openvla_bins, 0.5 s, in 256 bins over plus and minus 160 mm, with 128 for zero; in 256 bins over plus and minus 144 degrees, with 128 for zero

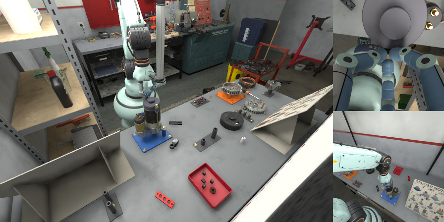R -99 -82 720, 1 76 65, -98 15 -16, 5, tips 0 -11 145, 9 5 146, -10 4 146. Base. Camera 658, -1 -76 -65

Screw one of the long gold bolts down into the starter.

128 128 128 128 170 163 0 128 128 128 128 128 128 128 128 128 128 128 128
